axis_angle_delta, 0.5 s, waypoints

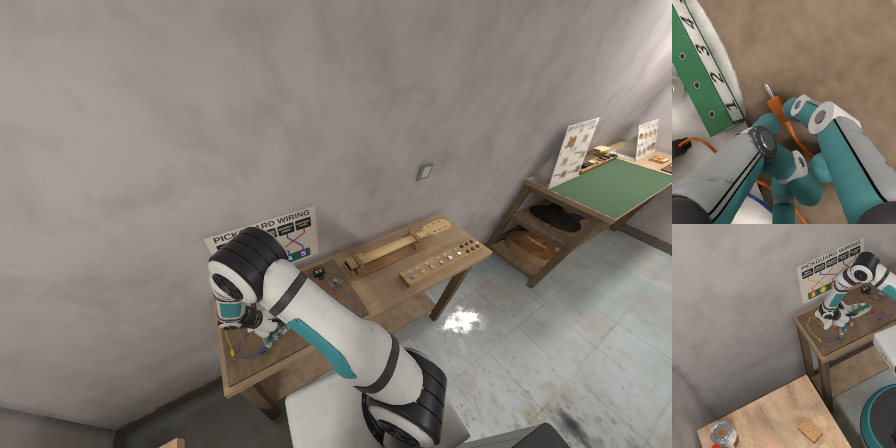R 453 193 872, 7 -53 -85, -11 84 -53, 38, tips 0 28 100, 11 -3 149, 16 21 108, -16 22 108, -11 -3 150. Base. Camera 19 157 1741, 69 -28 -67, -38 -93 0

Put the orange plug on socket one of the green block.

position: 0.0 0.0 1.0; rotation: 0.51 0.83 -0.20 0.1; gripper: 3.8; thumb: 0.0 0.0 0.0; index: -1.4 0.3 -0.8; middle: 0.0 0.0 0.0; ring: 0.0 0.0 0.0; little: 1.3 0.2 -0.7
base: 0.0 0.0 0.0
